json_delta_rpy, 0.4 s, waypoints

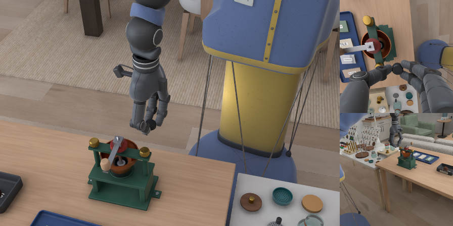R 671 -133 217, -1 0 -100, -100 4 1, 19, tips 0 -21 176, 15 20 177, -15 20 177. Camera 1332 227 925, -68 -31 -67, -41 91 0

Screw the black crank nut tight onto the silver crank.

{"arm": {"position": {"x": 18.0, "y": -14.8, "z": 15.8}, "rotation": {"roll": 0.0, "pitch": -0.3, "yaw": 41.0}, "grip": 0.03, "thumb": {"thumb_x": 0.0, "thumb_y": 9.8, "thumb_z": -3.4}, "index": {"index_x": 0.0, "index_y": -7.5, "index_z": -2.7}, "middle": {"middle_x": 0.0, "middle_y": -7.0, "middle_z": -2.5}}}
